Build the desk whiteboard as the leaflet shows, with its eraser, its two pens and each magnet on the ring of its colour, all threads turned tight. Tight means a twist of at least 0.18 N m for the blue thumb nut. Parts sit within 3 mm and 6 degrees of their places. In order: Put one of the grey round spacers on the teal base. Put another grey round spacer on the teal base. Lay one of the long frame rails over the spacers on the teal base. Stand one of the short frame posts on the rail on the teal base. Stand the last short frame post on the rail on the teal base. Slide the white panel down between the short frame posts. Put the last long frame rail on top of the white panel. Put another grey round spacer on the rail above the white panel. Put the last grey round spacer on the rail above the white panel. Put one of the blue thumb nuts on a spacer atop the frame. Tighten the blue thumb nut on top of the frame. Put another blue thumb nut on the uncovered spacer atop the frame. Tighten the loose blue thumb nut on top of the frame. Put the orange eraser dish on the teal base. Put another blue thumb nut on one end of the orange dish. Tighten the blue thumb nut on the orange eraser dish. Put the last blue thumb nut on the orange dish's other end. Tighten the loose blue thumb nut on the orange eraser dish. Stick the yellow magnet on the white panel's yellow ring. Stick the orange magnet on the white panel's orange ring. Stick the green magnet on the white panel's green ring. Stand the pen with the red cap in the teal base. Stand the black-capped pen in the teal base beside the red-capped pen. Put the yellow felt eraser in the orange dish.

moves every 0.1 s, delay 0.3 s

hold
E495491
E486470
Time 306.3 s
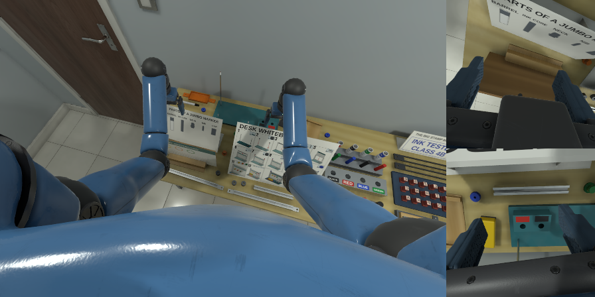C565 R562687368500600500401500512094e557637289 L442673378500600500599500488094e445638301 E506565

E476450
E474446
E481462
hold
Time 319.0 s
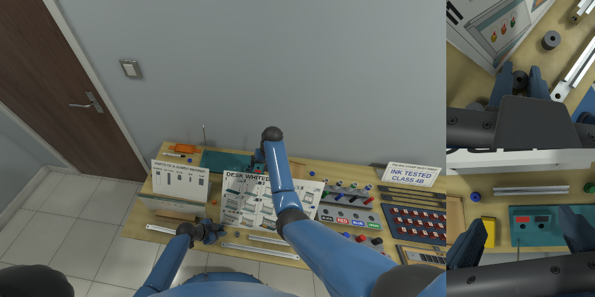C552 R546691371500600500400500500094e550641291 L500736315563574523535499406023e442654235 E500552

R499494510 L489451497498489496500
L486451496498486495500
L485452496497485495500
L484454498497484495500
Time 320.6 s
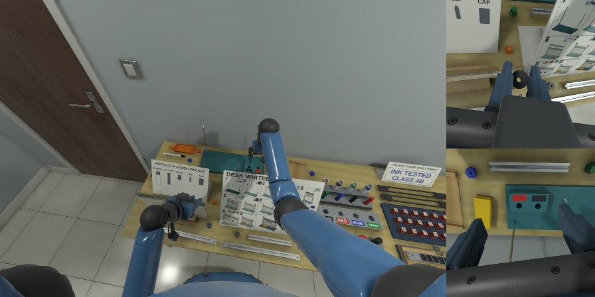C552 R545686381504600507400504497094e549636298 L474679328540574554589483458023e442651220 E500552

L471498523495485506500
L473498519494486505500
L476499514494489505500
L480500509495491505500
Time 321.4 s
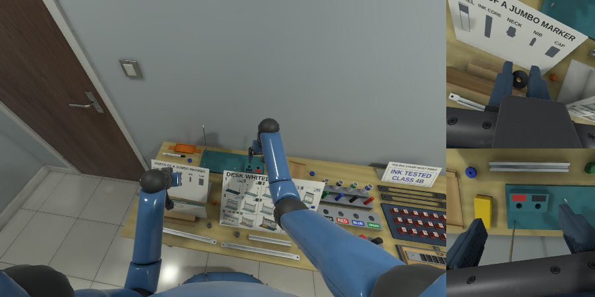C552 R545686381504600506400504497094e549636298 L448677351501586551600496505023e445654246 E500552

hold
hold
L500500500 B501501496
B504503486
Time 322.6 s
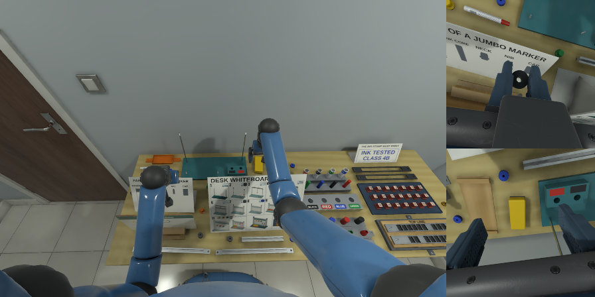C552 R545686381504600507400504497094e549636298 L445677352496587548599498510023e445654249 E500552

B514511451
B511508463
B506505478
hold
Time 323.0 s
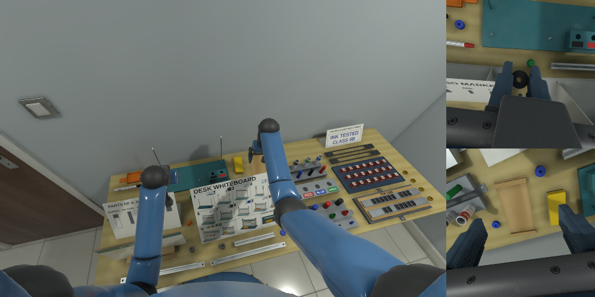C552 R545687381504600506400504497094e549636298 L445677352496588548599499510023e445654248 E500552

hold
hold
hold
hold
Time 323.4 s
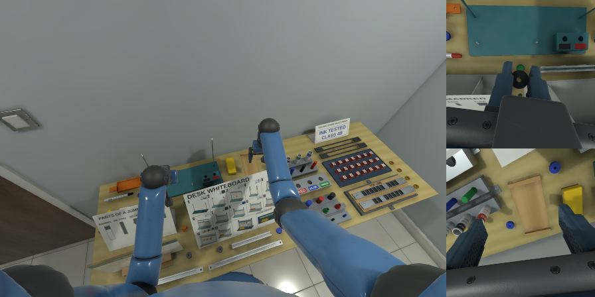C552 R545687381504600506400504497094e549636297 L445677351496588548599499510023e445654248 E500552

hold
L492498513499495500500
L484495525499490500500
L477491534498486500500
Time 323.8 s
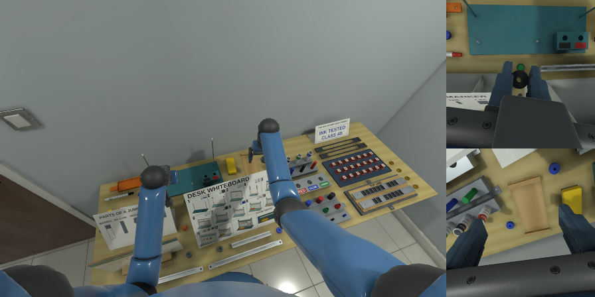C552 R545686381504600507400504497094e549636298 L445677352496587548599499510023e445654249 E500552

L472487538498484500500
L471484538498483500500
L471482535499483501500
L474482529499486501500
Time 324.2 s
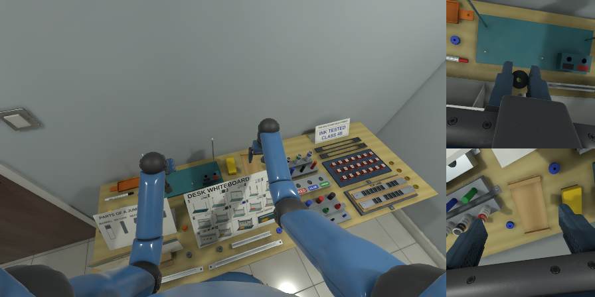C552 R545686381504600507400504497094e549636298 L437674364489589545596499527023e445653260 E500552

L478483523500488500500
L483485517500490500500
L487488512500493501500
L493493506
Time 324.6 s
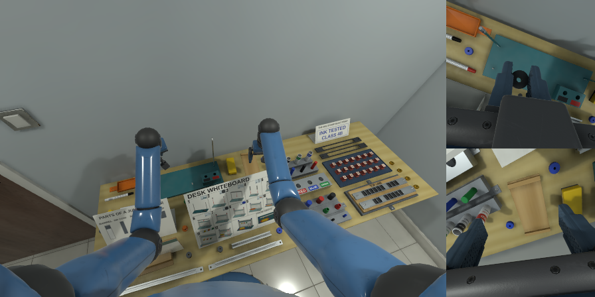C552 R545687381504600506400504497094e549636298 L425667378479590539588500548023e443647280 E500552

L498498501500499500500
hold
hold
hold
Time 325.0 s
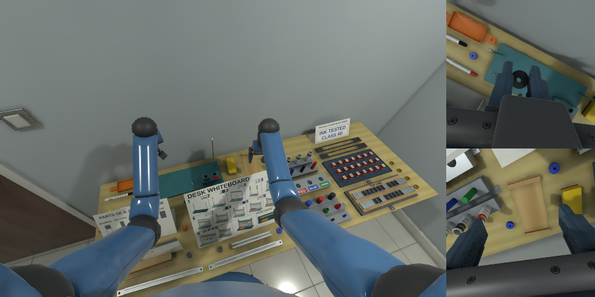C552 R545686381504600506400504497094e549636298 L421663382475589537583500556023e441643288 E500552

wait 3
L493499499503497502500
L485499499506494505500
L480500499508491507500
L478500499509490508500
L479500499509491508500
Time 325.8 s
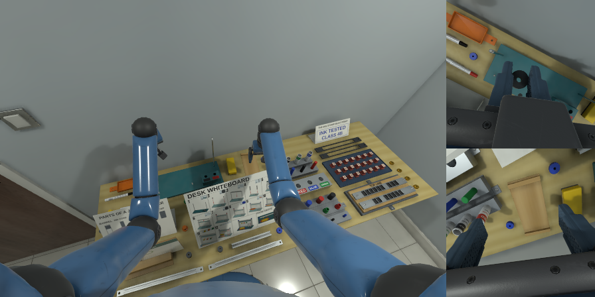C552 R545686381504600506400504497094e549636298 L419663382473588538582500557023e441644287 E500552

L481501499508492507500
L486504500506494505500
L491509500503496503500
L496511499
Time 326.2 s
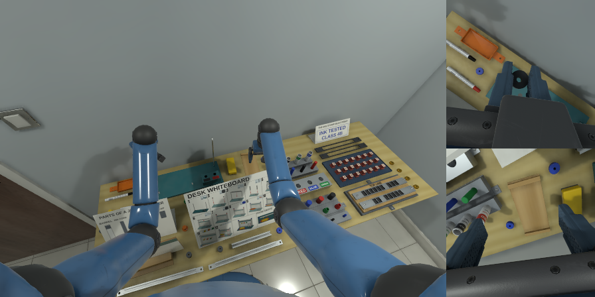C552 R545686381504600507400504497094e549636298 L410663382458579544573501568023e442646282 E500552

L498511499
L499507500501500500500
L500503500
hold
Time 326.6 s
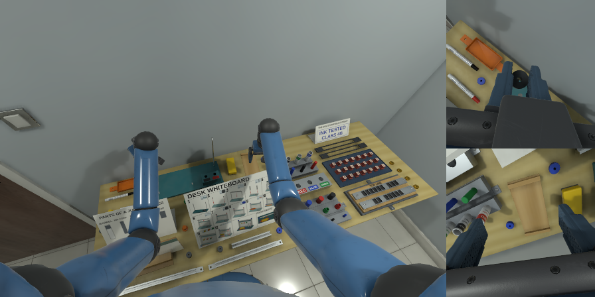C552 R545686381504600506400504497094e549636298 L406667382451575546569500573023e442647279 E500552

hold
hold
L501501499500500501500
L501502499501500502500
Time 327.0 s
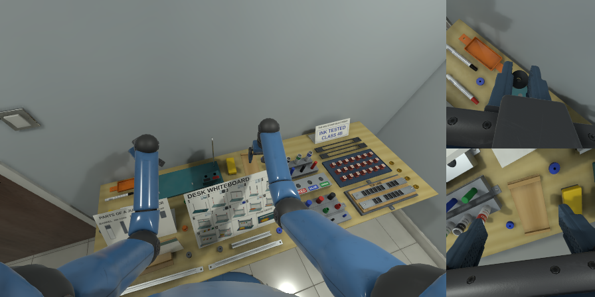C552 R545686381504600507400504497094e549636298 L406669382451574546569500573023e442648279 E500552

L502503499501500503500
L501503499501500503500
L501504499
L501505499501500500500
L501506499
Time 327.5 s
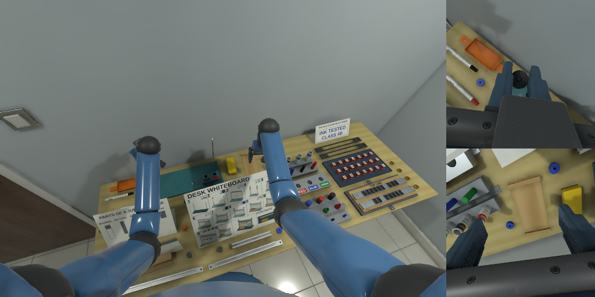C552 R545686381504600506400504497094e549636298 L406670382449572547569501573023e442648277 E500552

L501506499
L501505499499500499500
L500504500498500498500
L500503500498500497500
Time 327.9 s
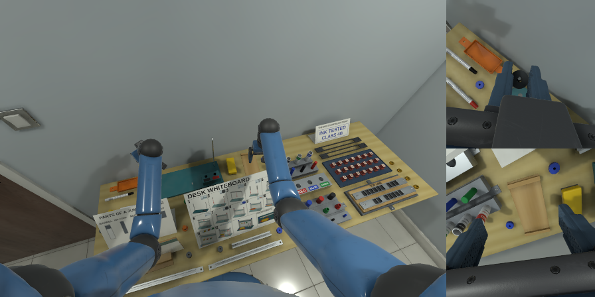C552 R545686381504600506400504497094e549636298 L406672382448571548569501573023e443649276 E500552

L499502500499500497500
L499501500499500498500
hold
hold
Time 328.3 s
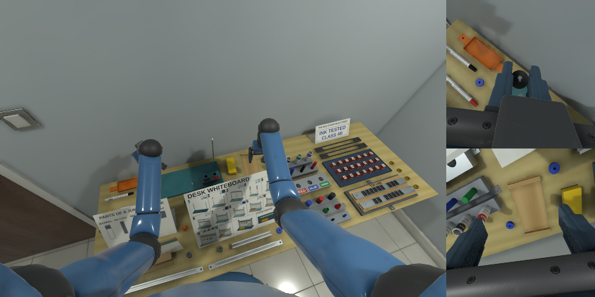C552 R545686381504600506400504497094e549636298 L406674382450573546569501573023e442648277 E500552

L500512500
L500525500
L500533500
L500536500
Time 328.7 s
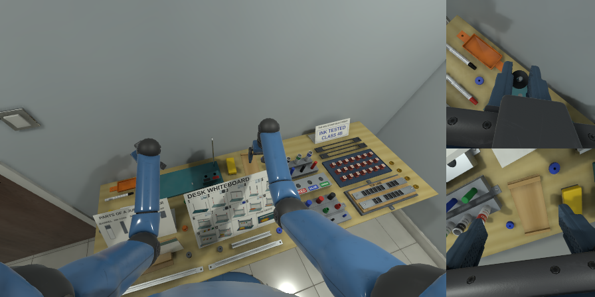C552 R545686381504600506400504497094e549636298 L406674382451574546569500573023e442648277 E500552

L500538500
L500539500
L500539500
L500538500
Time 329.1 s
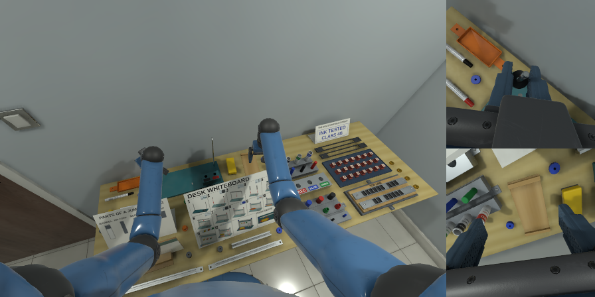C552 R545686381504600507400504497094e549636298 L406686382451574546568500573023e442649276 E500552

L500538500
L500538500
L500537500
L500536500
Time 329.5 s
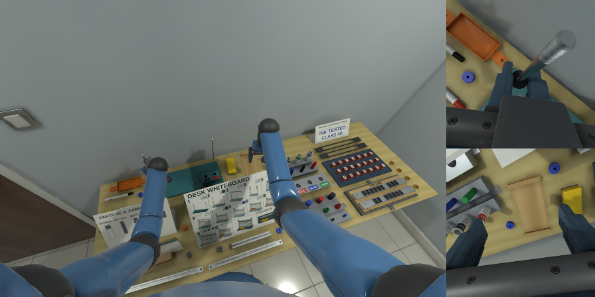C552 R545686381504600507400504497094e549636298 L406705382451574546569500573023e442648277 E500552

L500532500
L500527500
L500520499
L500514499
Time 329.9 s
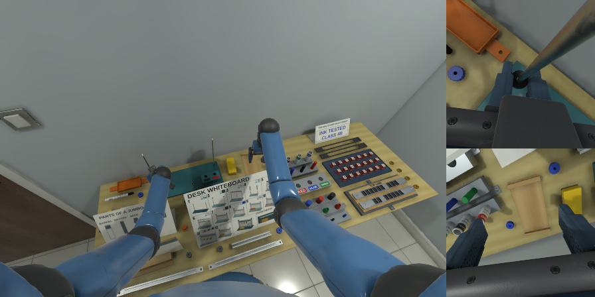C552 R545686381504600507400504497094e549636298 L405720382451574546569500573023e441646283 E500552

L500507500
hold
hold
L500500499500500500510
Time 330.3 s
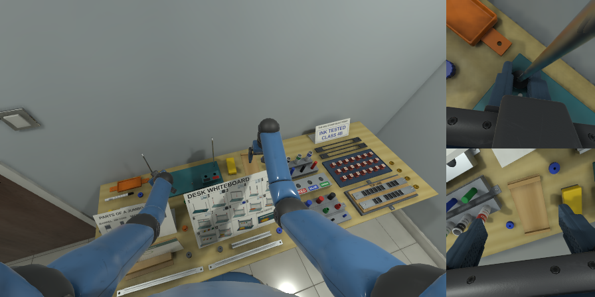C552 R545686381504600506400504497094e549636298 L405731382451574546569500573023e441642290 E500552

hold
hold
L500500500
hold
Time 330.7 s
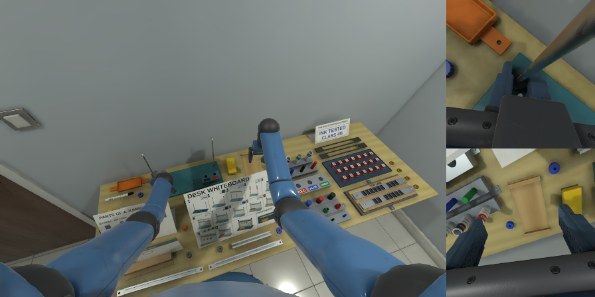C552 R545686381504600507400504497094e549636298 L405732382451574546569500573023e440642291 E500552

hold
hold
R501489504499501503500 L508491493
R503477509499501505500 L515483486
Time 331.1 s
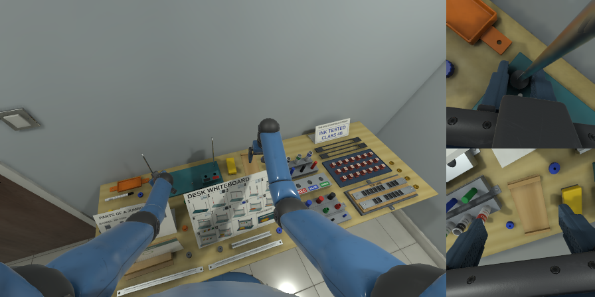C552 R545686381504600506400504497094e549636298 L405732382451574546569500573033e440642291 E500552

R505468511499501506500 L518481481
R505466511499501507500 L518480483
R505468510499501506500 L514476487502498498500
R504473508499500505500 L509472491504495495500
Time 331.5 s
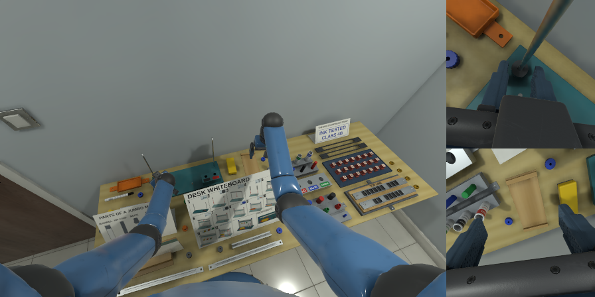C552 R546680384499600505400499498094e550634301 L410727378451574546569500573033e442646282 E500552

R504478507499500504500 L501468491505492492500
R503483504499500503500 L494466487505489491500
R501490502500500502500 L488466478504487490500
L485468470501487490500
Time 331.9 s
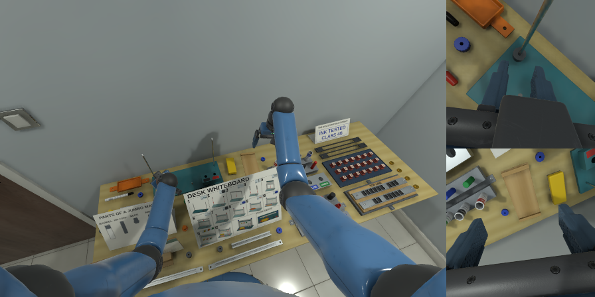C552 R547668388491599504400491499094e552629308 L415718373452575546566495575033e444651270 E500552

L486470463499488491500
L489471459498491492500
L495471458498495494500
L500470459498499497500
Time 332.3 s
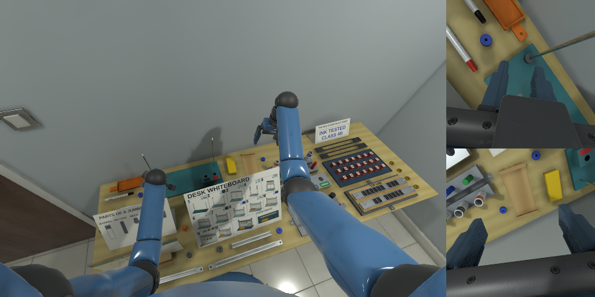C552 R548663389488599504401488499094e554626310 L410701362456580541548482586033e444653260 E500552

L505471460498503500500
L508474461498507502500
L508482462497511504500
L507492463495512505500
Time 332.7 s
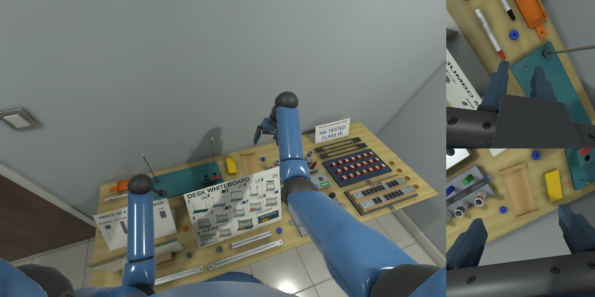C552 R548663389488599504401488499094e554626310 L409688344461584537542481589033e445654247 E500552

L506502464493512506500
L504509465492511505500
L502512469492509504500
L501513473492508504500
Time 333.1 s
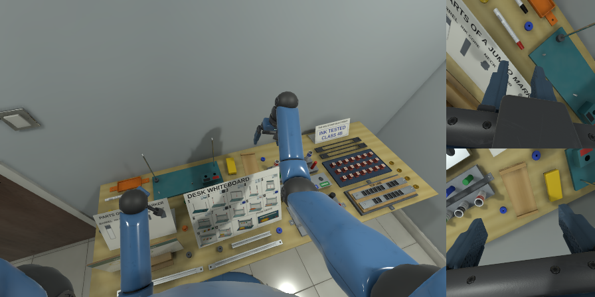C552 R548663389488599504401488499094e554626310 L412682328462584539557488581033e447653231 E500552

L501512478493506503500
L501510483494504502500
L500505491
L500502497
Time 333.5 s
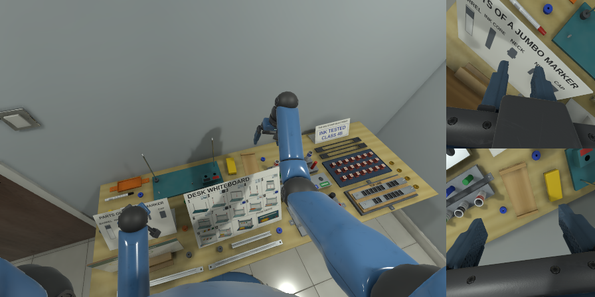C552 R548663389488599504401488499094e554626310 L413687314462586534568502573033e450650218 E500552

hold
hold
hold
B497502495
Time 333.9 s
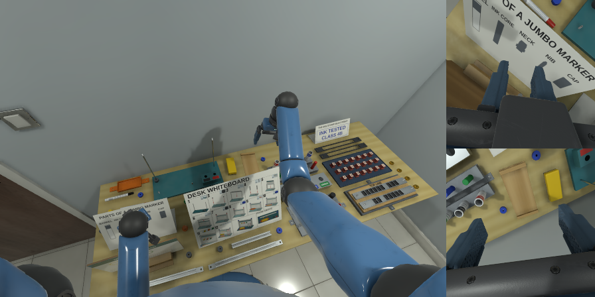C552 R548663389488599504401488499094e554626310 L413689311461587531570505571033e450649215 E500552

B493506485
B489511474
B485515465
B481519456
B478523448
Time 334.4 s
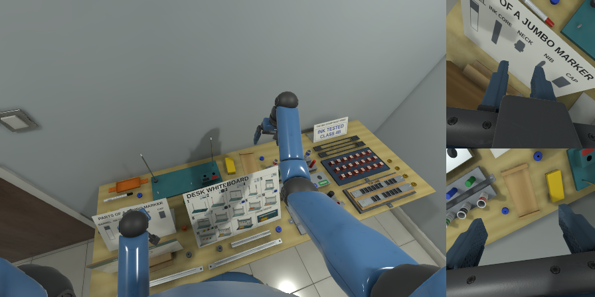C552 R548664388488599504401488499094e554626309 L413689311461587531570506571033e450649214 E500552

B476527440
B473530434
B471532428
B470533425
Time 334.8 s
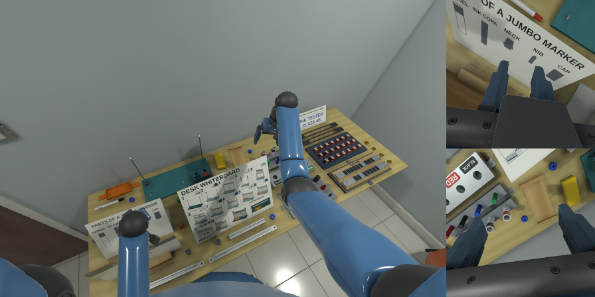C552 R548664389488599504401488499094e554626310 L413689311461587531570505572033e450649215 E500552

B470534423
B469535422
B469535422
B470533425
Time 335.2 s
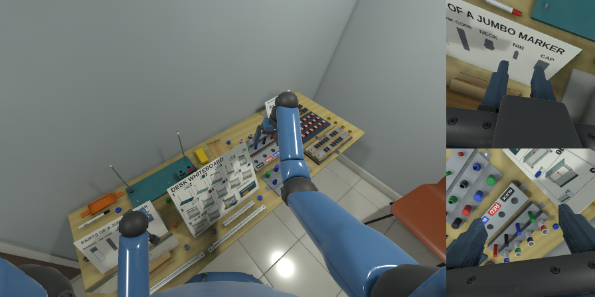C552 R548664389488599504401488499094e554626310 L413689311461587531570505572033e450649215 E500552

L499500500 B471532428
B473530432
B475527438
B478523446
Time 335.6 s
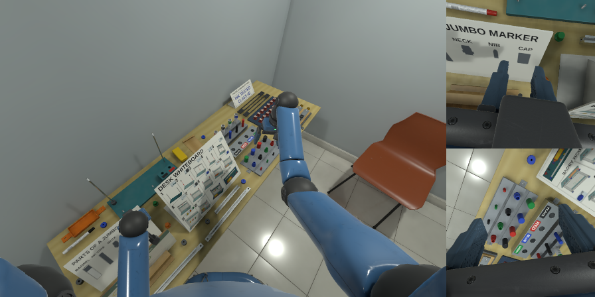C552 R548663389488599504401488499094e554626310 L413689311461587531570505572033e450649215 E500552

B481520453
B484516462
B488512472
B493507483
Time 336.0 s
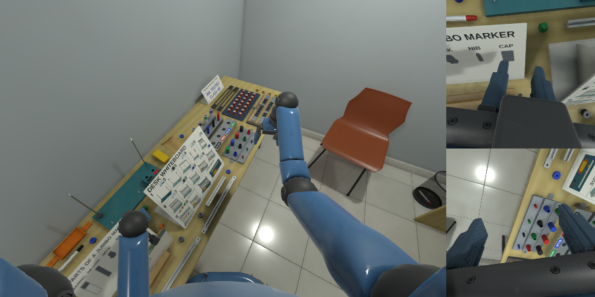C552 R548663389488599504401488499094e554627310 L413689311461587531570505572033e451649215 E500552

B497503493
hold
hold
hold
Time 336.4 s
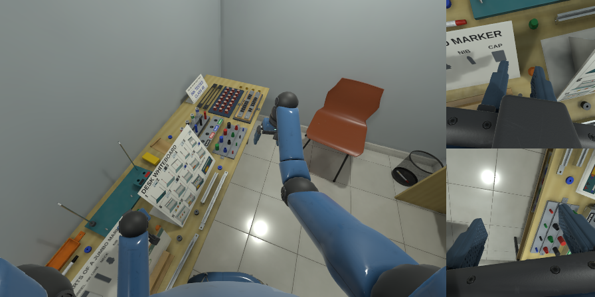C552 R548663389488599504401488499094e554627310 L413689311461587531570505572033e451649215 E500552

hold
hold
L513498507503500497500
L528497516505500495512
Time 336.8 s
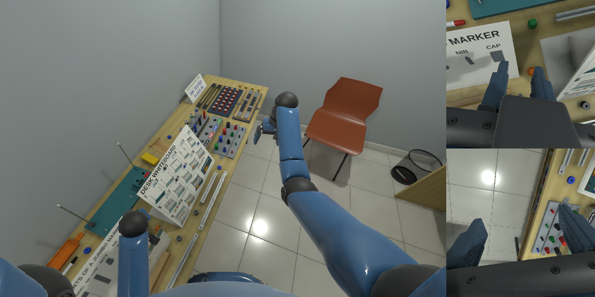C552 R548664389488599504401488499094e554626309 L413689311461587531570505572033e450649214 E500552

L540499523506501493500
L546502526506502492500
L548507527504502491500
L548514526503500491500
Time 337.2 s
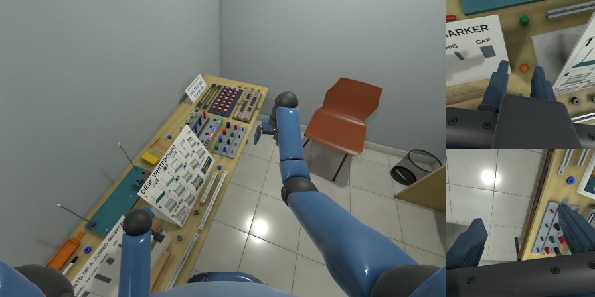C552 R548663389488599504401488499094e554626310 L419688314465587535570500572033e448649216 E500552

L546520525501498492500
L543526525499496493500
L539531524498493494500
L535533522497491496500
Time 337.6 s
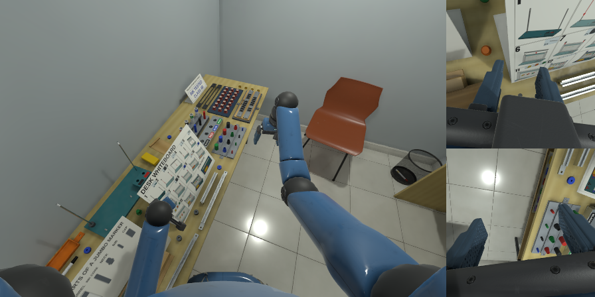C552 R548663389488599504401488499094e554626310 L440692325476588541570487570045e441652223 E500552

L531533518496491500500
L527531511495492502500
L523527500494497503500
L520522491493502504500
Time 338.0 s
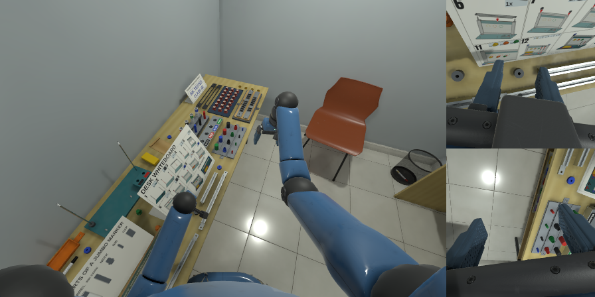C552 R548663389488599504401488499094e554626310 L457705336479591536561484577045e443654239 E500552

L514516487493503503500
L509511488494503501500
L505505493496502500500
hold
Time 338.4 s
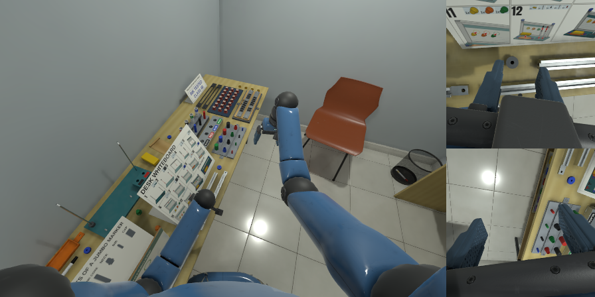C552 R548664389488599504401488499094e554626309 L467716337472592528557492582045e448654250 E500552

L500500500
hold
hold
hold
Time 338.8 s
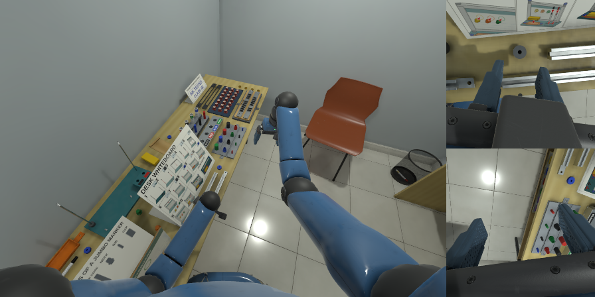C552 R548663389488599504401488499094e554626310 L470720334471593522560500580045e449654252 E500552

L500499501
hold
hold
L499500500
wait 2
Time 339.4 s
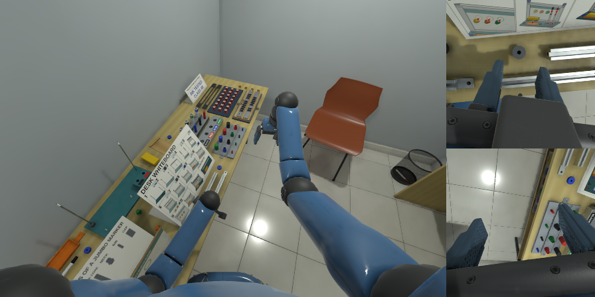C552 R548663389488599504401488499094e554626310 L470720334471593522560500580045e449654252 E500552

L498503502502500503500
L494508504505500507500
L492511505507500510500
L491512505508500512500
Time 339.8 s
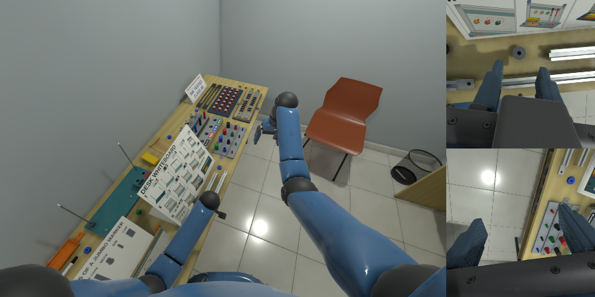C552 R548663389488599504401488499094e554626310 L470720334471593522560500580045e449654252 E500552

L491511505509501511500
L492511505508501510500
L493510504506500509500
L495510503505500507500
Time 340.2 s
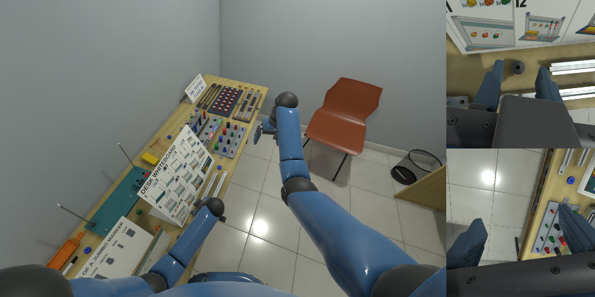C552 R548664389488599504401488499094e554626310 L466725336457584532560501580045e450654253 E500552

L497513502504500504500
L498516501
L499516500
L499513499500500500500
